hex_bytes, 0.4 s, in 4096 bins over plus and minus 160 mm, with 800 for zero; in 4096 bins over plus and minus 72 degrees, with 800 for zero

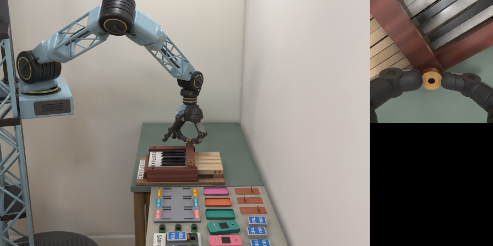R 21 744 1926, -1 100 1, -83 -2 55, 20, tips 0 -22 157, 30 108 171, 0 20 159, -30 100 175. Camera 833, 0 32 95, 100 0 0

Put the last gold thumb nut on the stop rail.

8017FC82C800800800F7A800800800800800800800800800800800800
